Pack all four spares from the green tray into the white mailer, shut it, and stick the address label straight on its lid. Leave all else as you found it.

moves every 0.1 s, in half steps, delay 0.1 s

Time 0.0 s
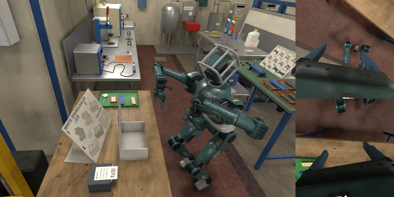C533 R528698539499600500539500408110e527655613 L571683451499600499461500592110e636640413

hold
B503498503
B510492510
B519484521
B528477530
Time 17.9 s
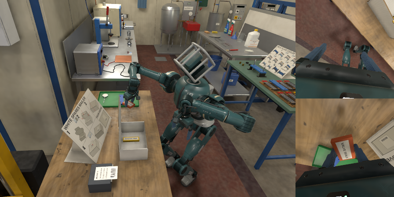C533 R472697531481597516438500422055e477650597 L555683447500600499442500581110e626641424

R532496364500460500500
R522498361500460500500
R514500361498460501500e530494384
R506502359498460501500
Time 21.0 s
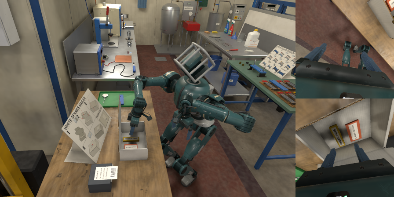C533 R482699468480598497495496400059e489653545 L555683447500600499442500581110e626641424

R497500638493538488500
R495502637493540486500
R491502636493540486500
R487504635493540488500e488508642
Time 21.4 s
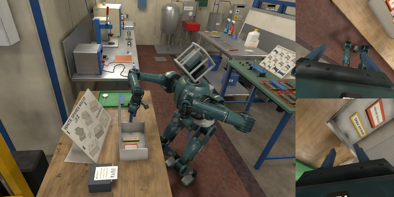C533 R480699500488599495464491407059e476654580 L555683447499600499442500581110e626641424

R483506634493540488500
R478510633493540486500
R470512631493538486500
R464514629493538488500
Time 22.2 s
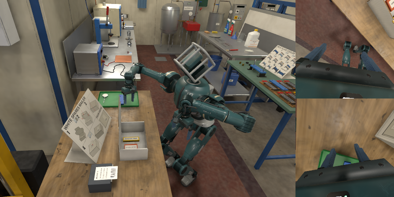C533 R467703555500599486418492443059e490666635 L555683447499600499442500581110e626641424

R444522618494538490500
R444522618495538488500
R444522618492538490500
R450520605494532492500
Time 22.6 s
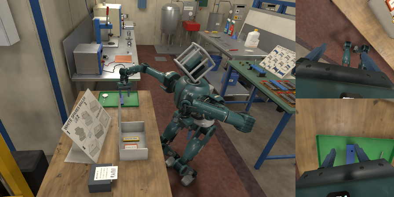C533 R457707577503598481406496465059e500670646 L555683447499600499442500581110e626641424

R460516582496526493500
R474510551497516495500
R488504522
R497500505502502501500
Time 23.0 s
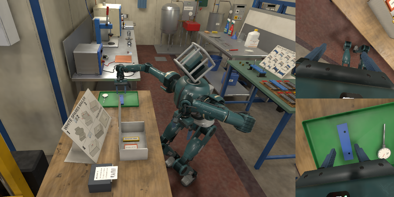C533 R448711595504597476401500484059e506672651 L555683447499600499442500581110e626641424

hold
hold
R500524494
R500548492
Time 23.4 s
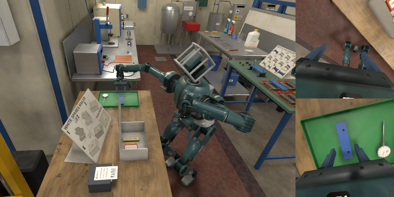C533 R448711596504597476401500485059e506672651 L555683447500600499442500581110e626641424

R501558490
R501552490
R503542490
R502530494500502500500
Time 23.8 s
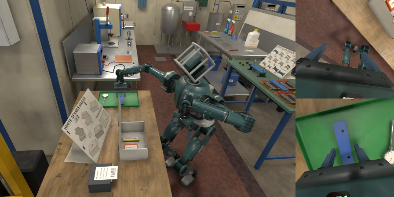C533 R448721594504597477401500484059e506672651 L555683447500600499442500581110e626641424

R501514496
R501504498
hold
R499500502500500500477
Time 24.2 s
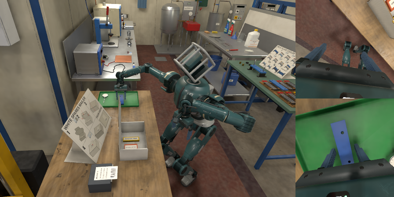C533 R448725593504597476401500485059e506672651 L555683447500600499442500581110e626641424

hold
R500502500
hold
hold
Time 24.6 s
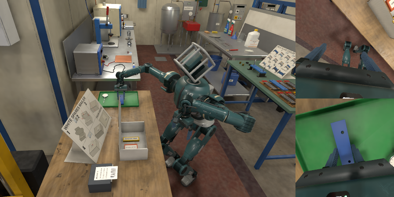C533 R448725593504597476401500485040e506672651 L555683447500600499442500581110e626641424

hold
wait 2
R500484500
R500466500
R500444500
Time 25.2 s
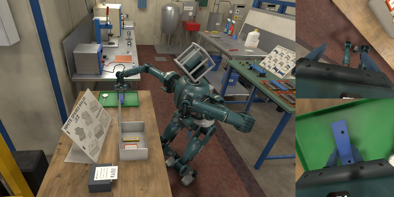C533 R448723593504597477401500485040e506672651 L555683447500600499442500581110e626641424

R498432499
R498434499
R501448498
R500470500
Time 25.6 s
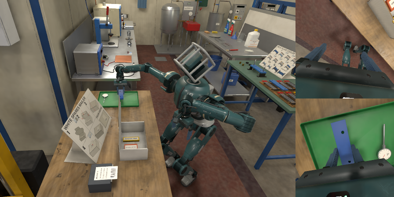C533 R448710593504597476401500485040e505672650 L555683447500600499442500581110e626641424

hold
hold
hold
R516494469
R534486434
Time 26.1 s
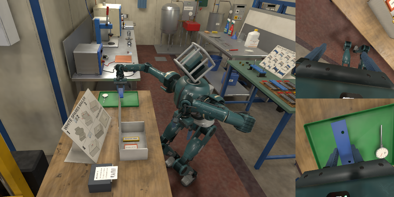C533 R448708593504597476401500485040e505671650 L555683447500600499442500581110e626641424

R548480405
R556476389
R562474382498502499500
R562474382
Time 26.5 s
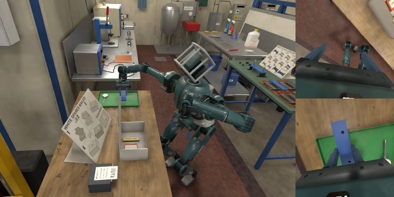C533 R459703572503597477401500486040e497670643 L555683447500600499442500581110e626641424

R558476381e445476434
R555478378
R551480377500502500500
R545484375
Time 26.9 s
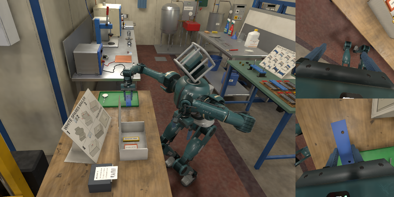C533 R471698546503597476401500486040e484665627 L555683447500600499442500581110e626641424

R536488371
R530490369498502499500
R524492368e472476379
R519496366e484476374
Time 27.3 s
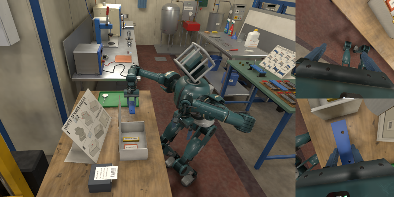C533 R478696522503597477401500488040e477662608 L555683447500600499442500581110e626641424

R513500365
R506502365499502502500
R503502364
R502504366498502501500
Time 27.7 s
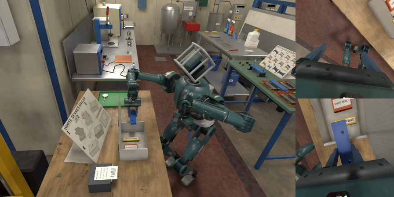C533 R482696493503597477401500488040e475658579 L555683447500600499442500581110e626641424

R500516374
R500532390
R498556427
R497574464
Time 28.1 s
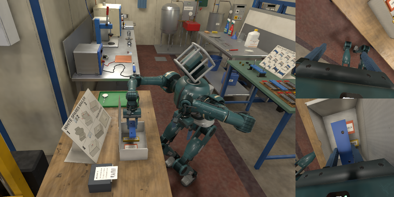C533 R483701464503597476401501489040e484660551 L555683447500600499442500581110e626641424

R494584490
R496580499
R498562501
R498540501500500500513
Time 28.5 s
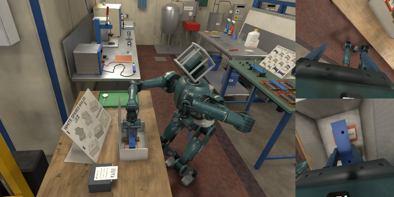C533 R483716462503597476401500489040e483667550 L555683447500600499442500581110e626641424

R499520502
R499508502
hold
hold
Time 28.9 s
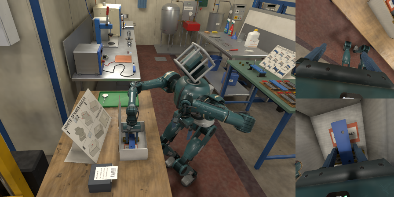C533 R483721462503597476401500489053e483670550 L555683447500600499442500581110e626641424

hold
R500466500
R499430502
R500400515
R502396538502502501516
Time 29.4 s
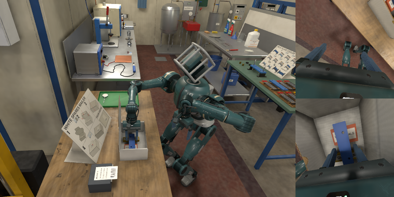C533 R483712462503597476401500489053e483664551 L555683447500600499442500581110e626641424

R506424578504502501500
R511460615504500499500e465472600
R509482633507500498500
R506488636
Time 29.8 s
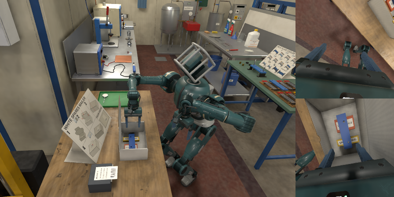C533 R484698477502597477401499490069e479658564 L555683447499600499442500581110e626641424

R495494635506500500500
R481500634508500500500
R462504629509500498500
R447508623506500500500
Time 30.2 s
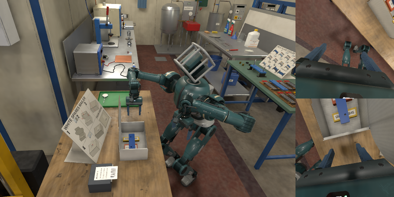C533 R482696506501598481400499490069e475658589 L555683447499600499442500581110e626641424

R434514617506500500500
R423516610508500500500
R419518605508500500500e522514574
R417518604506500500500e525510569
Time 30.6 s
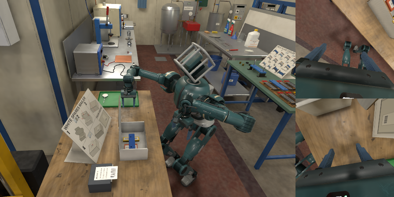C533 R469699531501599485400500490069e478662611 L555683447499600499442500581110e626641424

R415518604506500502500
R415516604506500502500
R415516604506500502500
R415518604508500502500
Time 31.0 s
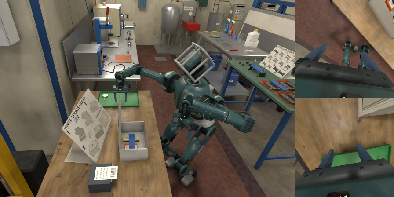C533 R451702553501599490400500490069e483665624 L555683447499600499442500581110e626641424

R415518602508500502500
R415516602508502502500
R415516604506502502500
R415518604506500502500e501494498
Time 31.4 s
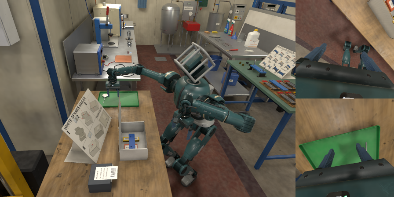C533 R433706575501600494400501491069e486667629 L555683447499600499442500581110e626641424

R415518604507500504500
R416514598507500504500
R431512581506500502500
R449508559506500502500
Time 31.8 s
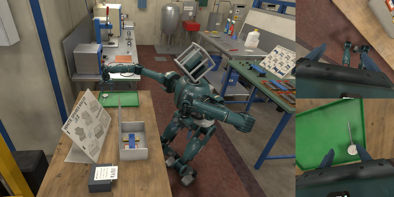C533 R416710597501600498400501491069e484667627 L555683447499600499442500581110e626641424

R472504530
hold
R498500499
hold
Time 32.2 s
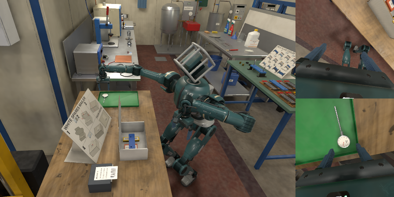C533 R409711605501600500400501491069e482666622 L555683447500600499442500581110e626641424

R501504498
R501524496
R503546495
R503558495
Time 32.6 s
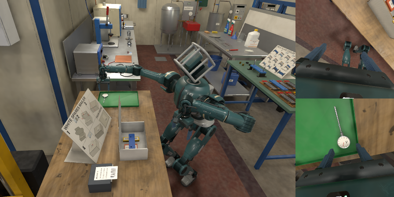C533 R409713605500600500400500491069e482667623 L555683447499600499442500581110e626641424

R503556497
R502544499
R502530501
R500516500
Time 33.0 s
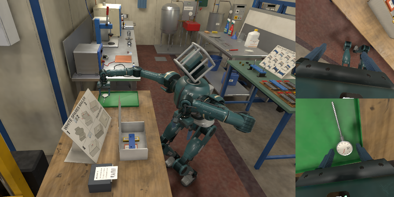C533 R410724604500600500400500491069e482671624 L555683447500600499442500581110e626641424

hold
hold
R500498500500500500480
hold
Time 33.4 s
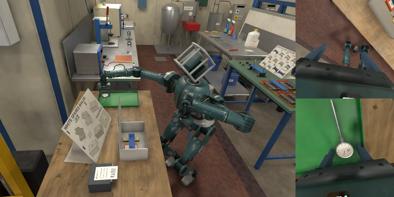C533 R410726604500600500400500491069e482671624 L555683447500600499442500581110e626641424

R500500500
hold
hold
hold
R500484500
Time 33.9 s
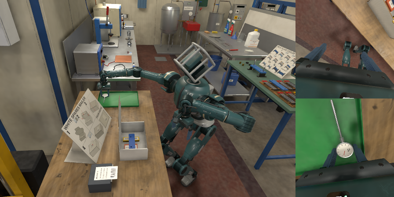C533 R410726604500600500400500491051e482671624 L555683447500600499442500581110e626641424

R500466500
R501444498
R501432498
R498434499
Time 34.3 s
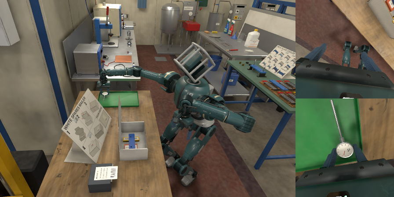C533 R410720604500600500400500491051e482670624 L555683447500600499442500581110e626641424

R498448499
R500472500
R500490500
hold
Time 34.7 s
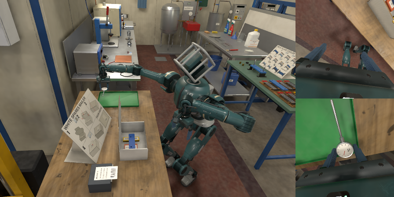C533 R410709604500600500400500491051e482666622 L555683447500600499442500581110e626641424

hold
R524496473
R550490443
R572484415
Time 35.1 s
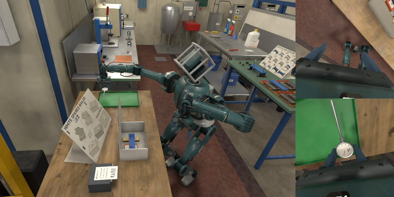C533 R413708600500600500400500491051e482666624 L555683447500600499442500581110e626641424

R584482402498500499500
R591482396e510494515
R592482394
R592480394
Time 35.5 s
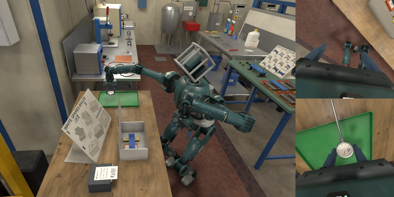C533 R431704580499600500400499491051e485666629 L555683447500600499442500581110e626641424

R592480394499498498500
R592480394
R592480394e477482453
R592482394e477478446
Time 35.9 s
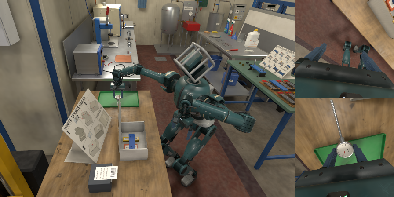C533 R450700558499600500400499490051e483665624 L555683447500600499442500581110e626641424

R590480393e475476431
R590480393e475476421
R588480393e478476411
R580484391e482476402
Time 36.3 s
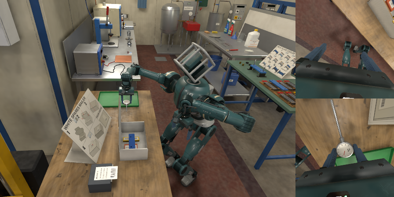C533 R471696533499600500400499490051e477658605 L555683447500600499442500581110e626641424

R570488384501500498500e488476387
R553494375e497478377
R536498369
R517504364
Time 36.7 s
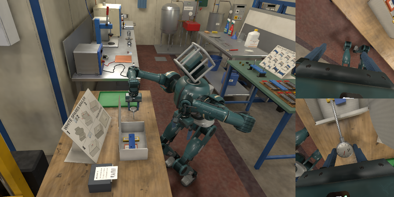C533 R482694510500600501400500490051e475655586 L555683447500600499442500581110e626641424

R501510364
R490516363498500501500
R486524372
R486546405
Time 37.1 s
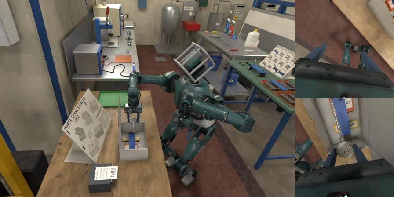C533 R483696481501600501400501490051e481654558 L555683447500600499442500581110e626641424

R490570444
R492582477
R495582495
R496564501
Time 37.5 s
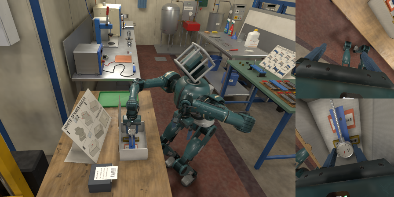C533 R482711470500600501400501490051e487661545 L555683447500600499442500581110e626641424

R498542501499498502513
R498520501
R500508500
hold
